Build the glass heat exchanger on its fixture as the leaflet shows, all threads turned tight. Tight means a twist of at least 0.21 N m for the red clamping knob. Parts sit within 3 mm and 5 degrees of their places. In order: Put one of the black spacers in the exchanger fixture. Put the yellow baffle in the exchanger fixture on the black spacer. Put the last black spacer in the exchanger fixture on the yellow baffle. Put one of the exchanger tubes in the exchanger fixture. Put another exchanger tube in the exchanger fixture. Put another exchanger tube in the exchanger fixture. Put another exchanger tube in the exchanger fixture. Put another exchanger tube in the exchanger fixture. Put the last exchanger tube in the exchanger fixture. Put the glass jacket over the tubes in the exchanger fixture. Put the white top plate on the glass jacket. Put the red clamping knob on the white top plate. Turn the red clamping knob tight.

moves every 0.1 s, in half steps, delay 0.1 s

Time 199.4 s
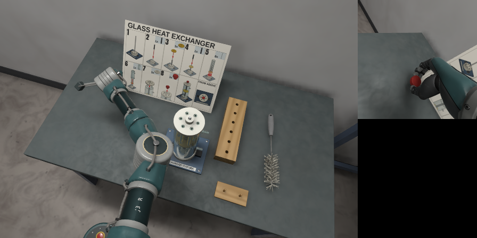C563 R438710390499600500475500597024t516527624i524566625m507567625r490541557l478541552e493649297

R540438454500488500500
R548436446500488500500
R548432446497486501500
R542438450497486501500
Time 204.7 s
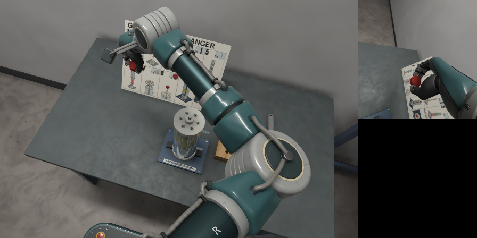C563 R477634356499600500437500578024t516527624i523566625m506566624r490543556l478542551e539589269

R579518439498472499500
R579518439500472500500
R579520439500470500500
R579518439498470499500
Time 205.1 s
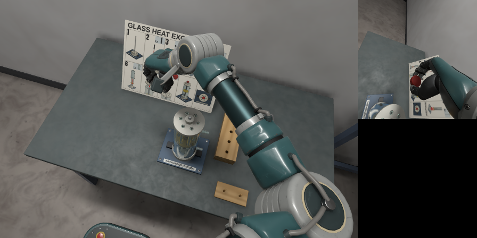C563 R496639343500600500422499562024t516527624i523566625m506566624r490543556l478542551e547589254

R575518442498472499500
R569518446498476499500
R552518456500480500500
R536520469500486500500t500519495
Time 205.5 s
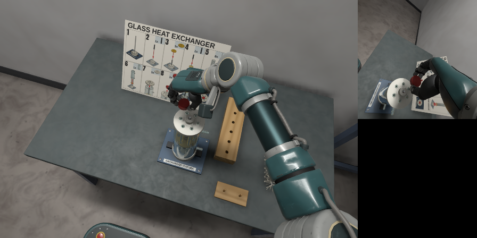C563 R511643332499600500412499547024t516527624i523566625m506566624r490543556l478542551e551590244

R518524483498492499500
R505524493
R499516497
hold
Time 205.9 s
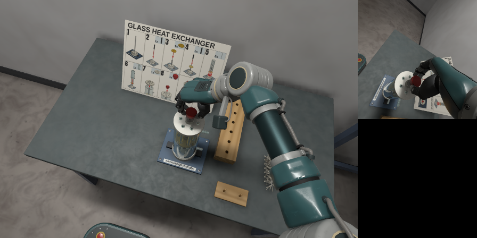C563 R514648330499600499410500544024t515527624i523566625m506566624r490543556l478542551e551591242

hold
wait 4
R496496500
hold
hold
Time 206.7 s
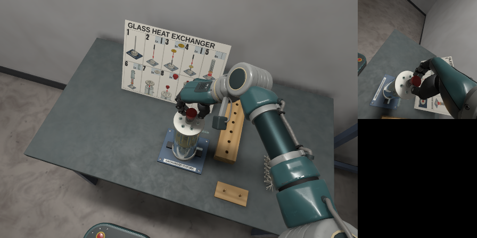C563 R514647330499600499410500544024t515527624i523566625m506567624r490543556l478542551e551591243

hold
Re504486502
Re507472503
R496498498e508464507
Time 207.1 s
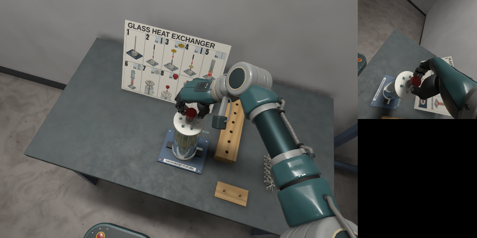C563 R514647330500600499410500544024t515527624i523566625m506567624r490543556l478542551e552588243

Rt500519494m501492497e506466507
Re505464509
Re504464506
Re503464510
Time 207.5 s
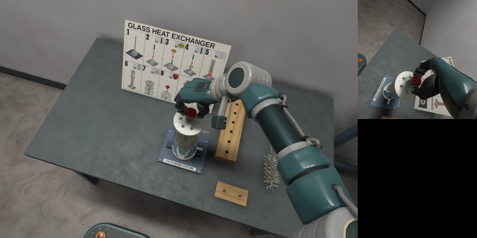C563 R514647330500600499410500544024t515527624i523566625m507567625r490543556l478542551e553580245

Re501464513
R496498498e500466511
Re499474508
hold
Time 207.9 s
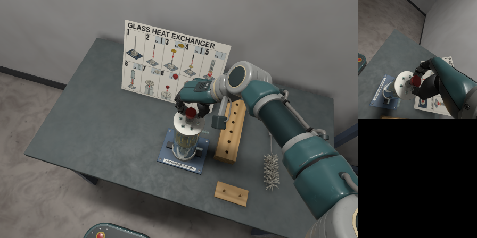C563 R514647330500600499410500544024t514527624i523566625m507567625r490543556l478542551e553572247

hold
hold
hold
R496504498e499500502
R496510498e498502504
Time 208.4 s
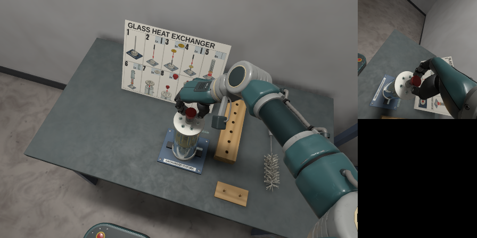C563 R514648330500600499410500544024t514527624i523566625m507567625r490543556l478542551e553572247

R496512498e498502504
R497510497
Rt502519494
R497502497
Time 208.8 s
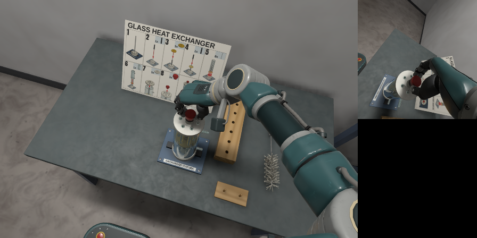C563 R514650330500600499410500544024t513527624i523566625m507568625r490543556l478542551e553572248

hold
Rt504519495i499491498m499491497
R497498497500502500500
R496498498500514500500
R494500498500532500500
R494500498500552500500
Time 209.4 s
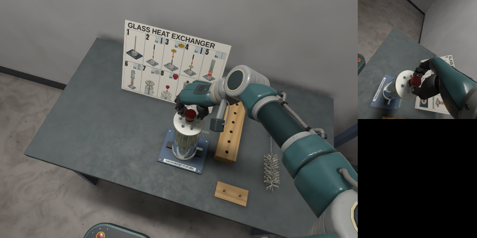C563 R514650330499600499414500551024t514527624i524566625m506567625r490543556l478542551e554572246

R494500498501564498500e508468480
R494500498501562498500
R494500498500554500500e499464502
R494500498500550500500t505519494e499478497
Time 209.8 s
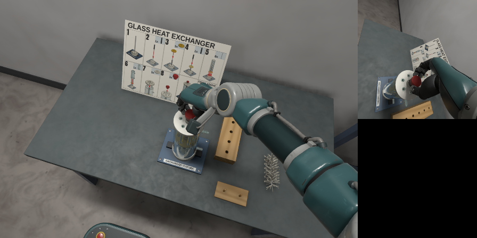C563 R514650330500600500444500583024t514527624i524566625m506567625r490543556l478542551e555564243

R494500498500548500500e504508491
R494498498500552500500
R494500500500558500500
R494498500501562498500
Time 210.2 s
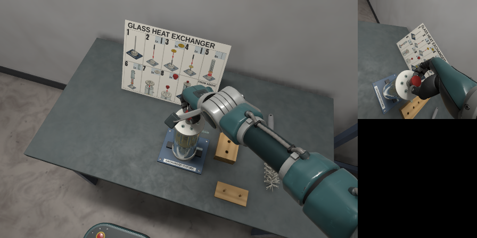C563 R514650330499600499478501598024t515527624i524566625m506567625r490543556l478542551e555567241

R496498500501572498500
R495498502500586500500
R497498503500594500500e483520553
R497498503501596498500
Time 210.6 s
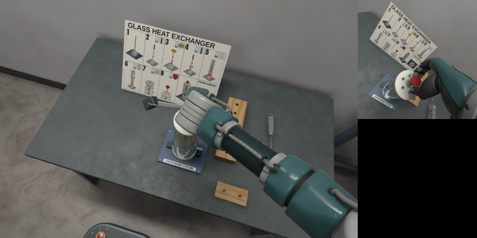C563 R513651330498600499535501594024t516527624i524566625m506567625r490543556l478542551e553572248

R497498503499598497500
R498498504499598497500e464520574
R498498504499596497500
R501498503499596497500e456524566
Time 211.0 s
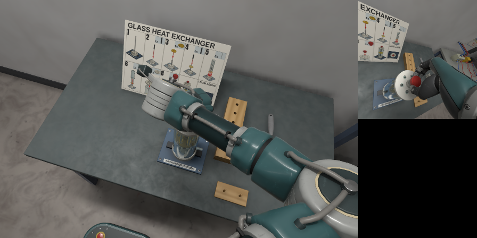C563 R513651330499600500588501547024t516527624i524565625m506567625r490543556l478542551e545577263

R501498503500596500500
R501498503500596500500e458524550
R502498501498590499500e463512543
R502498501499580497500t504517495i498493498m500493498e466494542
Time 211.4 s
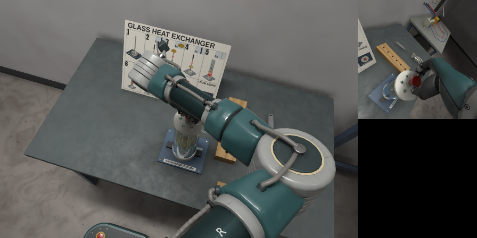C563 R514651331499600500598501478024t515527624i524565625m506567625r490543556l478542551e536582274

R500498500499564497500t501507498i499497499m500497499e474482533
R500498500500548500500t500499500i501500500m500501500e482482523
R500498500500528500500t500499500i501501500
Rt501499500i500502500m500502500
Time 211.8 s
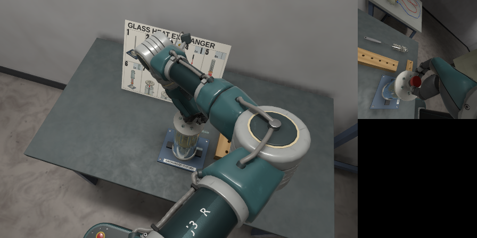C563 R514650331499600500580500440027t514525624i524566625m506568625r490543556l478542551e532579279

Rt501498500i500503500m500502500
Rt501496500i500505500m500504500r500500501
Rt501493500i500508500m500507500r500499502l500499501
Ri500507500r500498506l501498505
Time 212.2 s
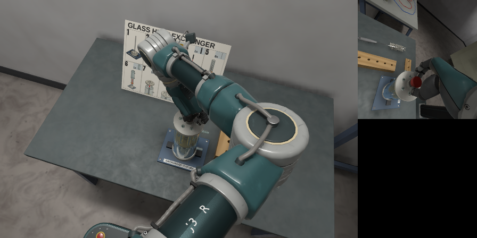C563 R514650331500600499579500438034t515522624i524570625m506571625r490543556l478542551e532579279

Rr500499504l500499504
Rt500499500r500499506l500500504
R498500499500492500500r500499505l500499504
R498498499500478500500l501499504
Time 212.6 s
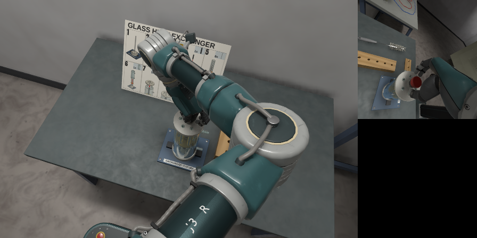C563 R514650331499600499579500439044t515517624i524576625m506576625r490541562l478540556e533579279

R496498498500462500500
R496498498500442500500r500500501e516478487
R496498498502424501500
R494498498502408501500
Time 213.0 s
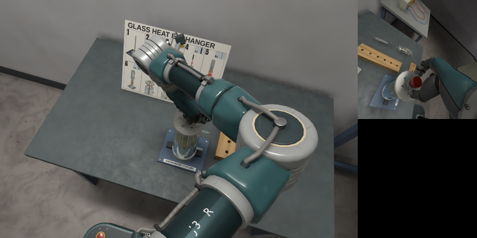C563 R514650331499600499595500470044t515517624i524576625m506576625r490540566l479539559e537575275

R494498498500398500500e542474450
R494498498500394500500
R494498498502392501500e546476430
R495498496502392501500
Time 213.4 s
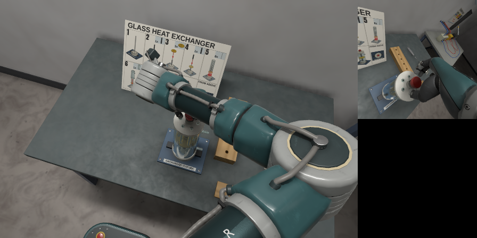C563 R514651331499600499589501545044t515517624i524576625m506576625r490540566l479539559e546569262

R495498496502394501500e543482416
R495498496502394501500
R495498496502400501500
R499500497501414503500
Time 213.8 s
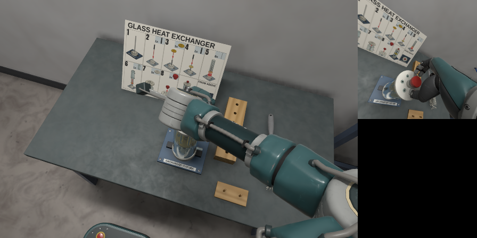C563 R513650330500600499529501596044t515517624i524576625m506576625r490540566l479539559e554566246

R499500497499424502500
R498498499501434503500e496448505
R498498499501450503500
R500496500502462501500
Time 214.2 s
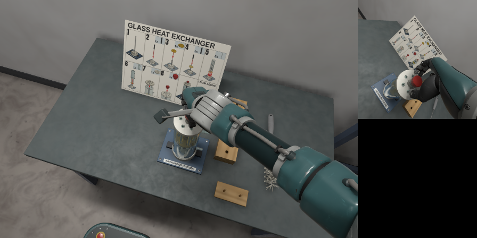C563 R513650330499600499475501597044t515517624i524576625m506576625r490540566l479539559e553557246

R501498498500464500500e494486510
R500498500501464498500
R496500498500464500500e510548485
R497498497500456500500e513568479
